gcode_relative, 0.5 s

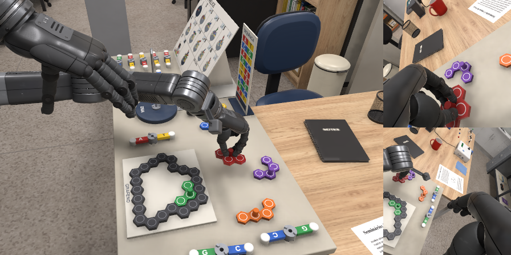R 436 -26 384, 0 0 -100, 100 0 0, 96, tips 15 -12 123, 21 106 124, 4 106 125, -13 107 122, -28 104 102. L 714 155 82, 0 0 -100, -98 -17 0, 7, tips 16 -34 125, 24 -55 126, 6 -57 126, -10 -40 64, -21 -40 57. Base. Camera 537 -414 647, 10 76 -64, 99 -13 0

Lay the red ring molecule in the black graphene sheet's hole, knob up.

T1 G91 G1 X-0.1 Y0.3 Z0.0
T2 G91 G1 X-69.5 Y5.3 Z7.0 A1.0 B-0.9 C-28.7 S0.0
